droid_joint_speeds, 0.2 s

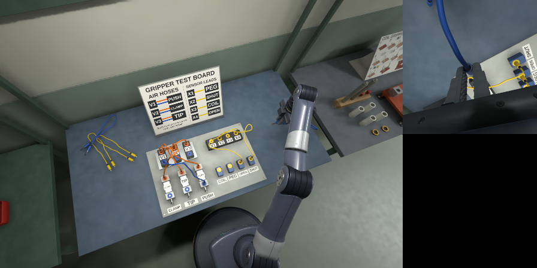R joints 34 54 24 2 102 71, 571 -335 226, 1 4 -100, -97 25 0, 12. Torso joints 438. Base. Camera 298 201 1086, 35 -16 -92, -34 -94 3

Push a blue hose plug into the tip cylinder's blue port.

[-0.06, -0.17, -0.01, -0.11, 0.13, -1.12, 1.00, 0.000, 0.000, 0.000, 0.00]
